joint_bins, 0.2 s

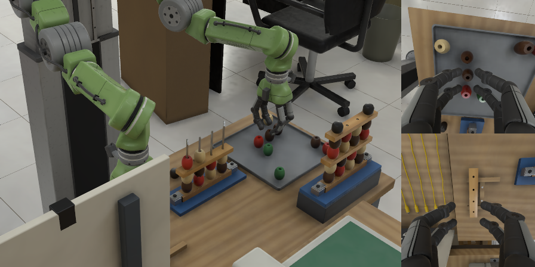R joints 9 4 51 41 140 118 41, 553 -272 130, 0 0 -100, -1 100 0, 45, tips 18 -30 147, 18 31 146, -18 31 146, -18 -31 146. L joints 15 -13 34 74 39 -116 -151, 433 289 53, 0 0 -100, 100 10 0, 22, tips 19 19 147, 18 -19 147, -18 -19 146, -18 19 146. Torso joints 839. Base. Camera 1361 -853 1019, -60 57 -57, 67 74 3

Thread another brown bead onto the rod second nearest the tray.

128 128 128 128 128 128 128 92 128 128 128 128 128 128 128 128 128 128 128 128 128 129 126 127 126 131 127 39 128 126 128 128 130 128 128 130 128 128 126 128 128 128 128 128
